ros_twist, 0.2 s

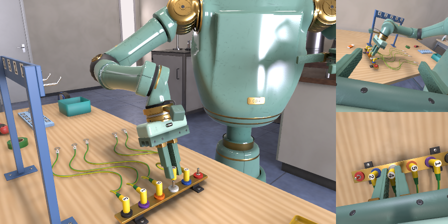R 446 -299 66, 24 20 -95, 62 -78 -1, 13. L 335 68 288, 9 -99 -7, -99 -9 8, 110. Camera 954 -331 362, -96 4 -29, 5 100 -1

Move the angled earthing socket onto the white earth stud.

right_twist: {linear: {x: 0.001, y: -0.001, z: -0.029}, angular: {x: 0.00, y: 0.00, z: 0.00}}
right_gripper: {position: 0.000}
left_twist: {linear: {x: 0.000, y: 0.000, z: 0.000}, angular: {x: 0.00, y: 0.00, z: 0.00}}
left_gripper: {position: 0.110}
